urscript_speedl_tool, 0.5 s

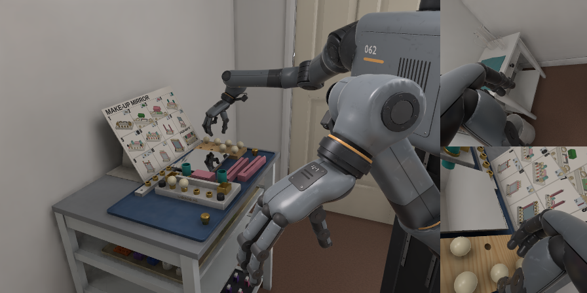R -32 479 1323, 0 100 0, -94 0 -34, 42, tips 16 18 124, 26 76 124, 6 76 124, -13 40 66. L 79 303 355, 0 100 0, 96 0 28, 96, tips 17 13 122, 29 -106 123, 6 -107 125, -18 -107 121. Camera 1346, -2 38 92, 100 4 0

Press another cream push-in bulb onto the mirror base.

speedl(in_tool([-0.008, -0.006, 0.016, 0.01, 0.00, 0.03]), a=5) # right
rq_move(143) # right
set_thumb([0.000, 0.000, 0.000]) # right
set_index([0.000, 0.000, 0.000]) # right
set_middle([0.000, 0.000, 0.000]) # right
set_ring([0.000, 0.000, 0.000]) # right
speedl(in_tool([0.000, 0.000, 0.000, 0.00, 0.00, 0.00]), a=5) # left
rq_move(0) # left
set_thumb([0.000, 0.000, 0.000]) # left
set_index([0.000, 0.000, 0.000]) # left
set_middle([0.000, 0.000, 0.000]) # left
set_ring([0.000, 0.000, 0.000]) # left
